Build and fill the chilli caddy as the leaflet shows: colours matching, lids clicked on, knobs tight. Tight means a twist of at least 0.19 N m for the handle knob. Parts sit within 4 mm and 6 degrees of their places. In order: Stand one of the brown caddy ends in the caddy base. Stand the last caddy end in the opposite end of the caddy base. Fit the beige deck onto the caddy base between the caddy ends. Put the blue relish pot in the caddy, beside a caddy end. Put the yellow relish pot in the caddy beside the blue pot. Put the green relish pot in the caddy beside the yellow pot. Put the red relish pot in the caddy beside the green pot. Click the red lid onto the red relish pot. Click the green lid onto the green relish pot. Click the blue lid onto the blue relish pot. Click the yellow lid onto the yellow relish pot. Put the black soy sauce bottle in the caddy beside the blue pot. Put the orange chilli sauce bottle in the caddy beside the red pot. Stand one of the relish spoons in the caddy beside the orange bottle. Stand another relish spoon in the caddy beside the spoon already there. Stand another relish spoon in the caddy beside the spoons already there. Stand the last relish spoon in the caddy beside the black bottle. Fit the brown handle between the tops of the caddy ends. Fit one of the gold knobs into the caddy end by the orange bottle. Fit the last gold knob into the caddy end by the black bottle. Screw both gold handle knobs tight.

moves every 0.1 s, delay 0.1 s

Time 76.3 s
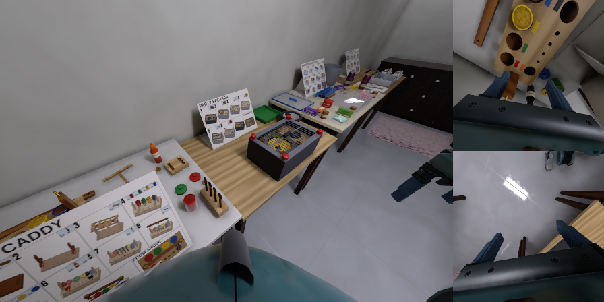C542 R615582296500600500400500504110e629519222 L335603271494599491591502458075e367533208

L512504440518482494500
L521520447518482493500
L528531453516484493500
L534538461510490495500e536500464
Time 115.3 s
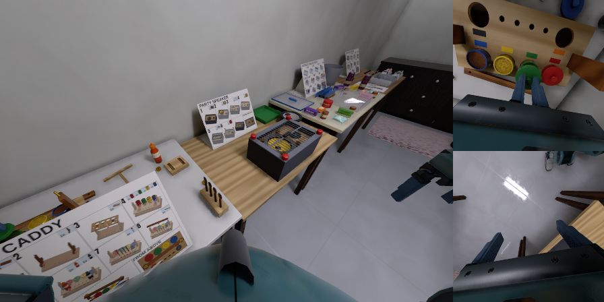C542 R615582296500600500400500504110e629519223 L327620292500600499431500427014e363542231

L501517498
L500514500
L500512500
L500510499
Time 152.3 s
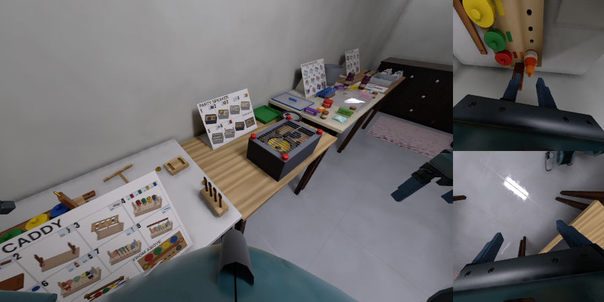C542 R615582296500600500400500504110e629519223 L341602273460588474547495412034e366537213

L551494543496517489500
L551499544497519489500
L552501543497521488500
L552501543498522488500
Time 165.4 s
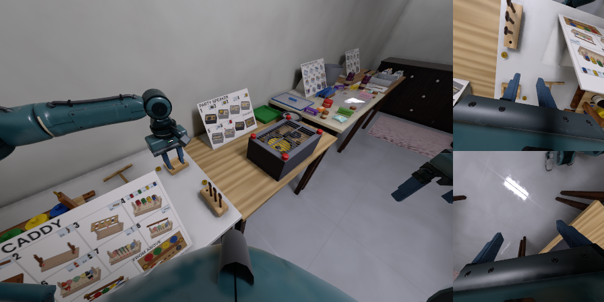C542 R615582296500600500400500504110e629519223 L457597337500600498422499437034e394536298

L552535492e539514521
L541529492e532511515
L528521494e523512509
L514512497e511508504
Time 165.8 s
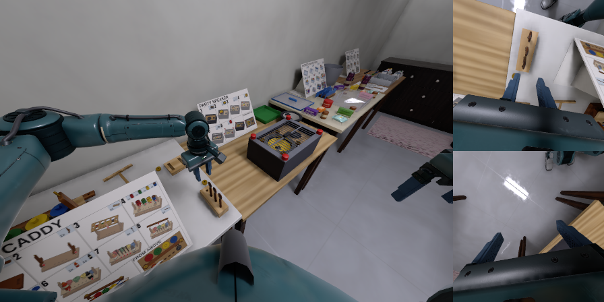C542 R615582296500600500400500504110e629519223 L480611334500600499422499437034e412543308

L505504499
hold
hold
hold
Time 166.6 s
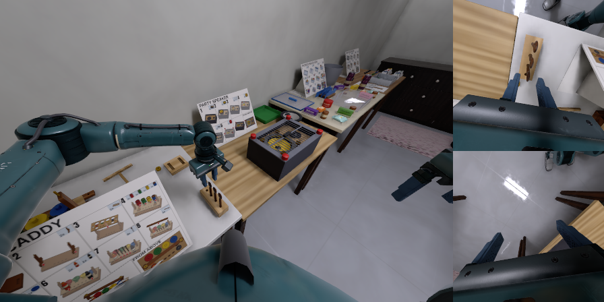C542 R615582296500600500400500504110e629519222 L482620334500600499422500437034e414548308

L500514500
L500505500
hold
L500500500500500500466
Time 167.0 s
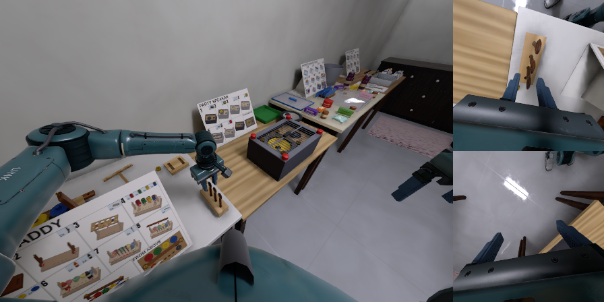C542 R615582296500600500400500504110e629519222 L482625334500600500422500437034e414550308

L500500500
hold
hold
hold
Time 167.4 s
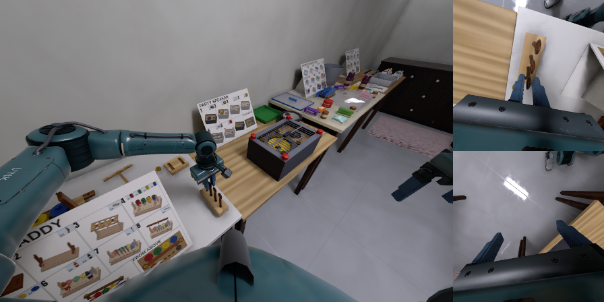C542 R615582296500600500400500504110e629519222 L482625334500600500422500437008e414550308

hold
hold
hold
L500487500
L500472500
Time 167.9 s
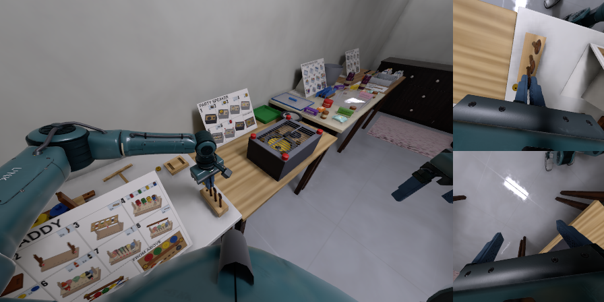C542 R615582296500600500400500504110e629519222 L482623334500600500422500437006e414549308

L500455501e496477501
L499446501e494470500
L493448507500503500500
L484458514499508500500
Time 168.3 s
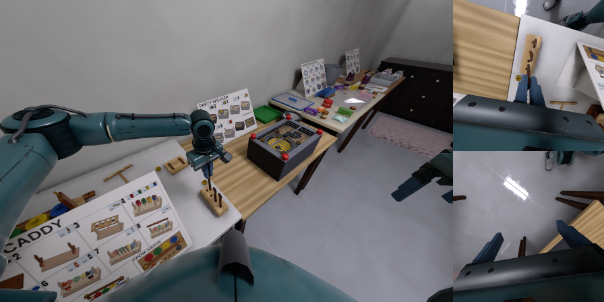C542 R615582296500600500400500504110e629519223 L481603336500600500421500439006e411538308

L467469520499514500500
L452478521500519500500
L441486511500522500500
L438490498500522500500e456495471
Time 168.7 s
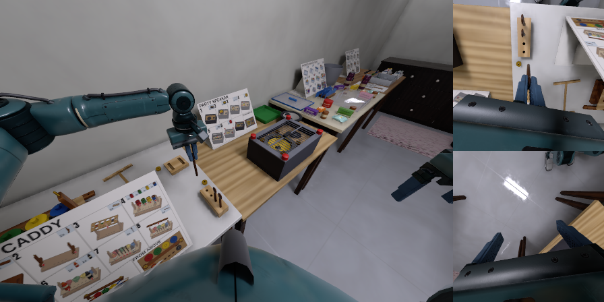C542 R615582296500600500400500504110e629519222 L462592343501600499408500461006e399535302

L438492487500521500500e455494465
L440492480500519501500
L442492474500517501500
L443492470500516500500
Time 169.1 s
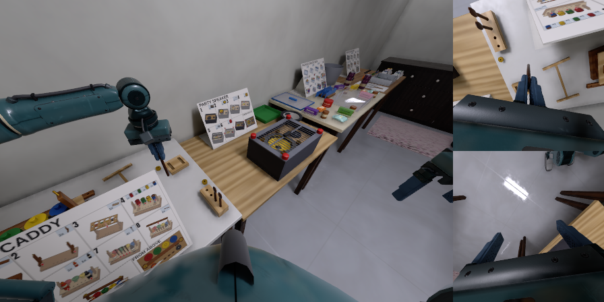C542 R615581296500600500400500504110e629519222 L440588337501600500401501485006e385533290

L444493467499516500500
L446493466499516500500
L447492465500515501500
L447492465500514501500
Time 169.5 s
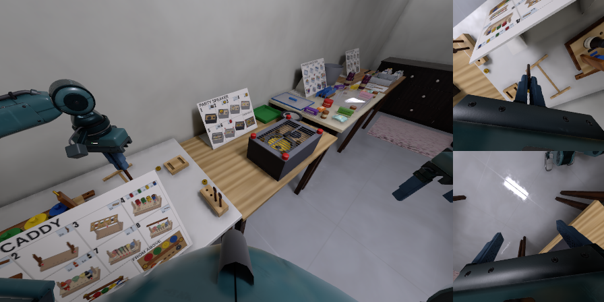C542 R615581296500600500400500504110e629519222 L413585322501600500401501511006e367535262

L447493464499514501500
L447493463499514500500
L447492463500514500500
L448492463500514500500
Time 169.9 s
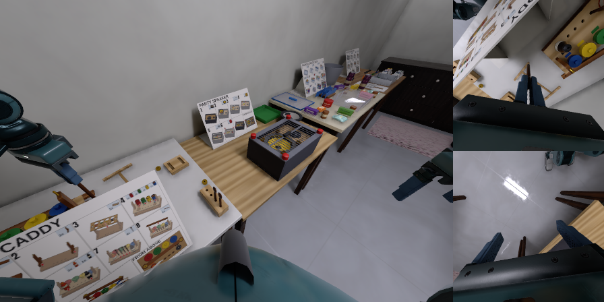C542 R615581296500600500400500504110e629519222 L394582308501600500404501528006e363537244

L448494464500515501500
L447495465500515501500
L445499465499515501500e508509461
L445505467500515500500e508508469
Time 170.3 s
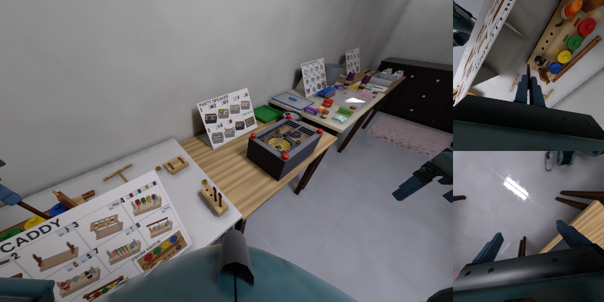C542 R615581296500600500400500504110e629519222 L371579293501600500412501548006e364540222

L447516470500515500500e508505474
L451527473500514501500e507503479
L464541482500511501500e506503484
L478551490500507501500e503503493
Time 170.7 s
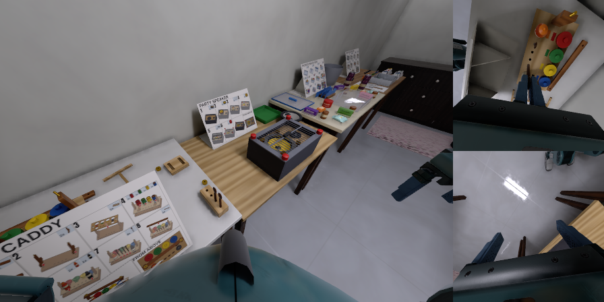C542 R615582296500600500400500504110e629519223 L348591280502600500425501566006e367543209

L491546497e501501498
L498534499e500501500
L500518500e500501500
Le500500500
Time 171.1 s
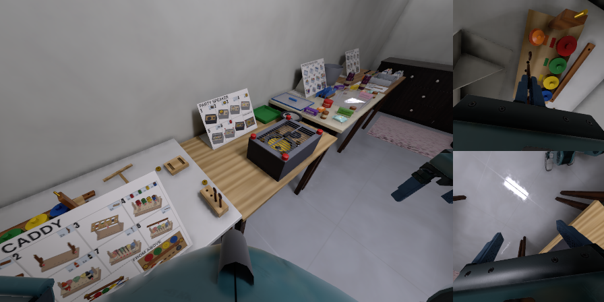C542 R615582296500600500400500504110e629519223 L346606279501600500427501568006e368544208

hold
hold
hold
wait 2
L501507500500500501500
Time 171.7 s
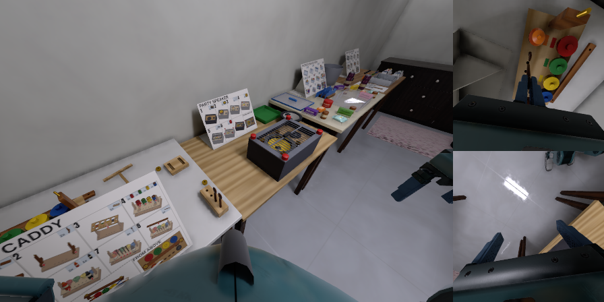C542 R615582296500600500400500504110e629519223 L346606279501600500427501568006e368544208

L502514499
L502517498
L501518499
L500523500e499505504
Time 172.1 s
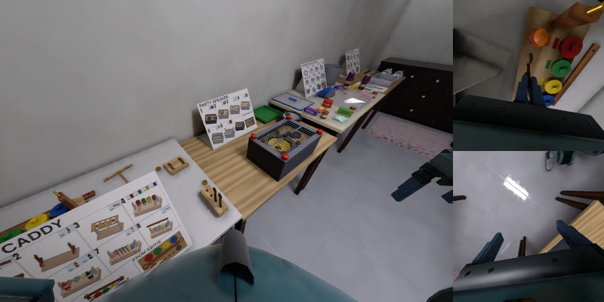C542 R615582296500600500400500504110e629519223 L347612279500600500427500568006e368544208

L500527500
L500527500
L500523499500500501500
L500514500
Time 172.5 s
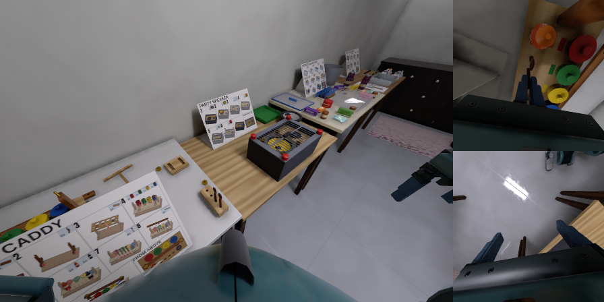C542 R615582296500600500400500504110e629519223 L347624279500600500427500568006e367545211

hold
hold
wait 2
L500500500500500500522
hold
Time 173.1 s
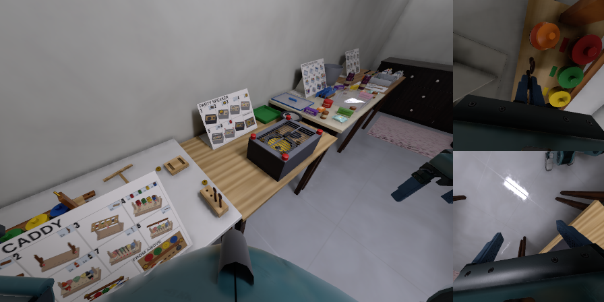C542 R615582296500600500400500504110e629519223 L347625279499600500427500568006e367545211

hold
L500500500
hold
hold
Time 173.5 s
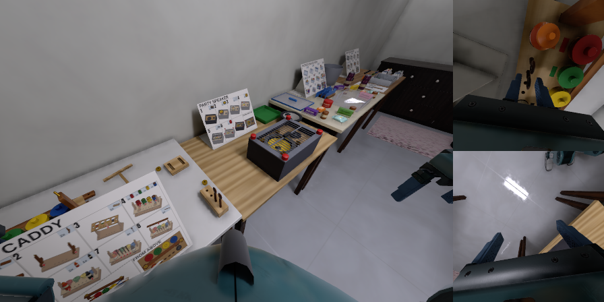C542 R615582296500600500400500504110e629519223 L347625279499600500427500568028e367545211

hold
hold
L502488501
L505474504
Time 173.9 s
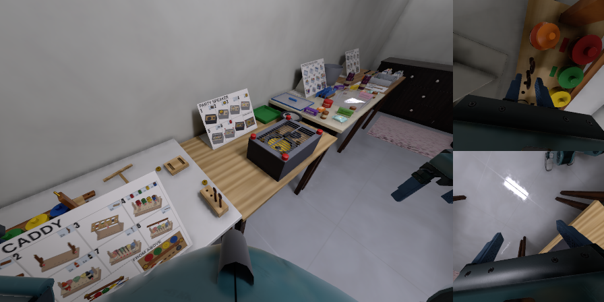C542 R615582296500600500400500504110e629519223 L347623279499600500427500568028e367545211

L516462511e501500497
L528458519500500499506e499502503
L538463527
L544471532
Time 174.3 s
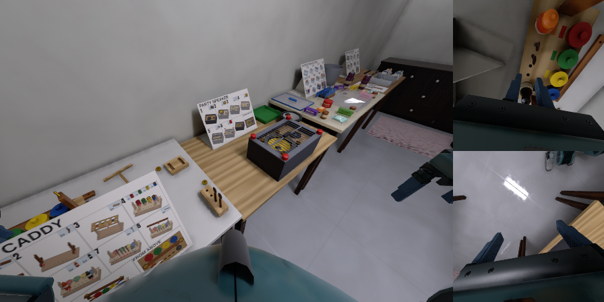C542 R615582296500600500400500504110e629519223 L357607286500600500427500568028e366544212

L549478535500496500500
L550482535500490500500
L551485535500486499500
L552486536500483499500
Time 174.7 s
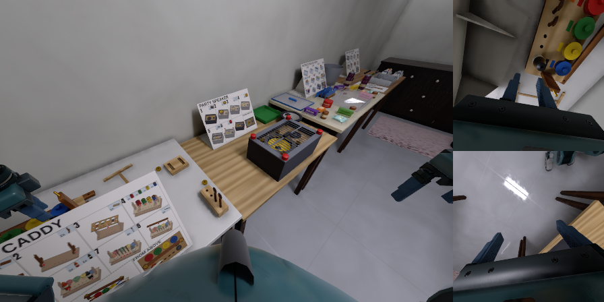C542 R615582296500600500400500504110e629519223 L376599299499600500421499561034e364542223

L553489535500481499500
L554492533500480500500
L555493531500479500500
L556493530500478499500e512488555
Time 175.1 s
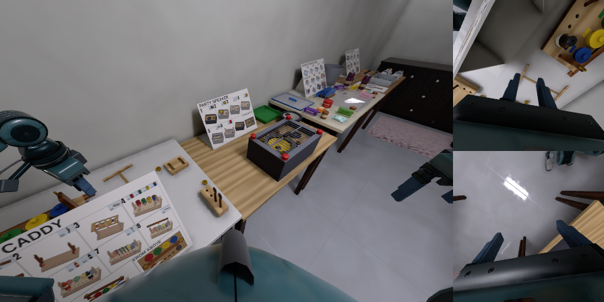C542 R615582296500600500400500504110e629519223 L401595315499600499406499533034e364537250

L556492530501477499500e516486555
L556492529501476499500e521485554
L557493527500476499500e526490554
L558495525500476499500e530490551
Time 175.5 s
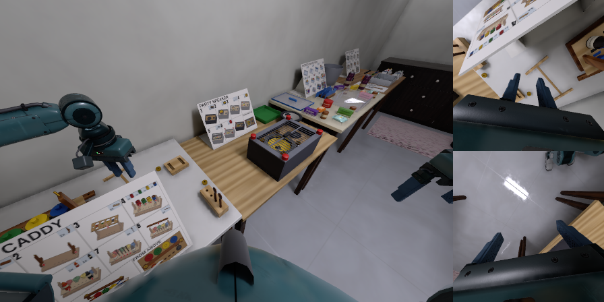C542 R615582296500600500400500504110e629519223 L425592327500600500400500500034e373532274

L560500521500477499500
L560504517500477500500
L561510511501478500500
L560516505501479499500
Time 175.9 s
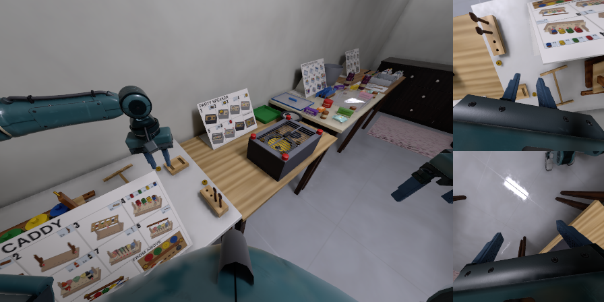C542 R615582296500600500400500504110e629519223 L451593334500600499406499467034e388530293

L558522498501480499500e540504531
L556527492500482499500
L553531488500484499500
L550531487500486499500
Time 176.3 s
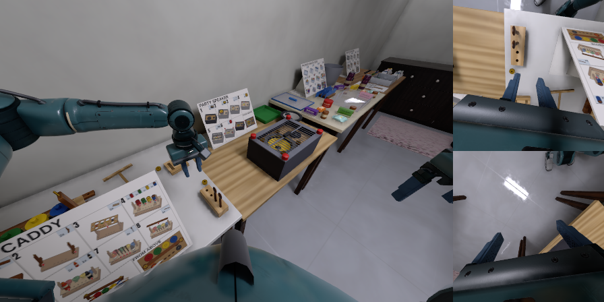C542 R615582296500600500400500504110e629519223 L475604331500600499418500443034e406533305

L539525489501492500500
L527518492501497500500
L514509496
hold
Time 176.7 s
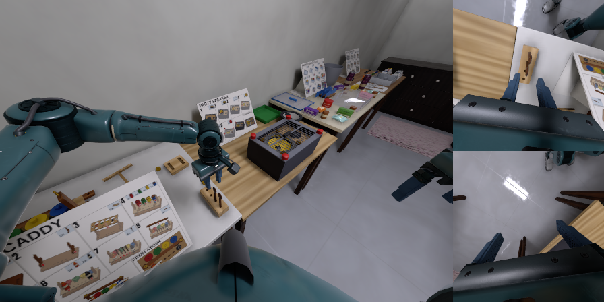C542 R615582296500600500400500504110e629519222 L487612327500600500422500437034e417538310

hold
hold
hold
L498508502
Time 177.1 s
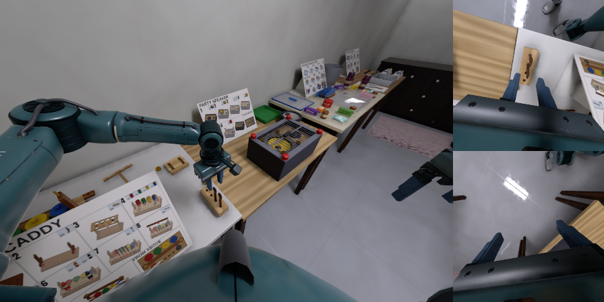C542 R615582296500600500400500504110e629519223 L488612327500600500422500437034e417538310

L497517504499500500500e503506501
L497523503
L499522502
L500520500
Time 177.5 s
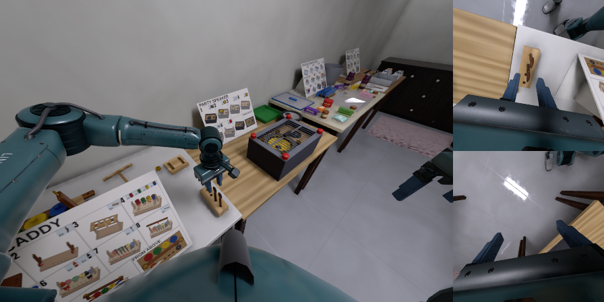C542 R615581296500600500400500504110e629519222 L487619328500600499422500437034e417541310

L500516500
L500510500
hold
hold
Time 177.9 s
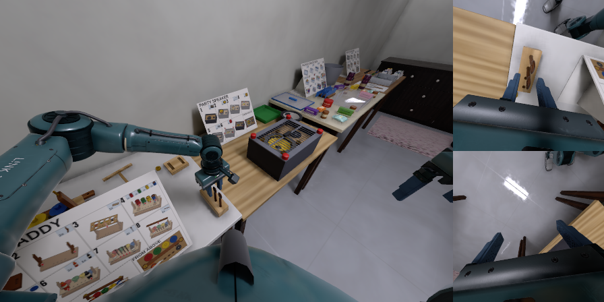C542 R615581296500600500400500504110e629519222 L487624328500600499422500437034e418544310

L500500500500500500466
hold
hold
hold
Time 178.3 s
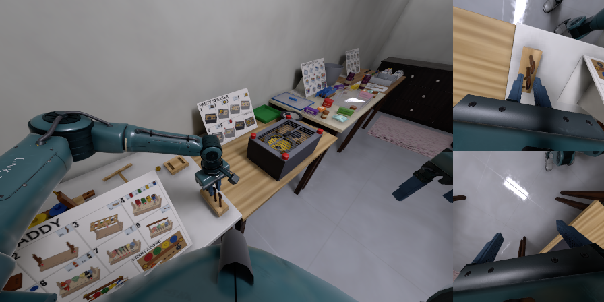C542 R615581296500600500400500504110e629519222 L487624328500600499422500437013e418544310

hold
hold
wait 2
L500487500
L500472500
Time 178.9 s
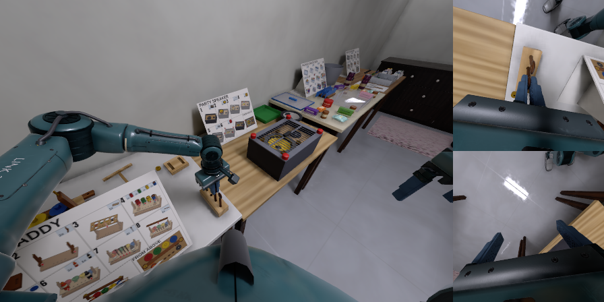C542 R615581296500600500400500504110e629519222 L487624328500600499422500437006e418544310

L500455500e494475499
L499445501500501500500e495468498
L493441508500504500500
L484446515500508500500
